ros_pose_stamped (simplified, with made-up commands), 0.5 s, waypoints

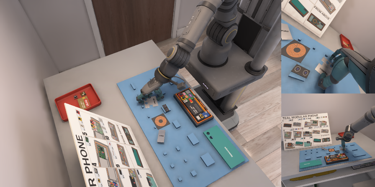R 480 126 830, 2 12 -99, 97 -26 -1, 32, tips 13 9 92, 12 71 93, 6 36 62. Base. Camera 684 509 1490, -23 -54 -81, -89 45 -4
pose: {position: {x: 0.4805, y: 0.1255, z: 0.8304}, orientation: {x: -0.791, y: -0.609, z: -0.044, w: 0.039}}
gripper: {position: 0.0320}
thumb: {thumb_x: 0.0129, thumb_y: 0.0087, thumb_z: 0.0923}
index: {index_x: 0.0124, index_y: 0.0705, index_z: 0.0928}
middle: {middle_x: 0.0056, middle_y: 0.0361, middle_z: 0.0618}
base: {forward: 0.0000, left: 0.0000, turn_left: 0.000}

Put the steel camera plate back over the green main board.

pose: {position: {x: 0.4806, y: 0.1253, z: 0.8237}, orientation: {x: -0.791, y: -0.609, z: -0.044, w: 0.039}}
gripper: {position: 0.0333}
thumb: {thumb_x: 0.0128, thumb_y: 0.0075, thumb_z: 0.0919}
index: {index_x: 0.0123, index_y: 0.0707, index_z: 0.0929}
middle: {middle_x: 0.0056, middle_y: 0.0363, middle_z: 0.0617}
base: {forward: 0.0001, left: -0.0001, turn_left: 0.000}
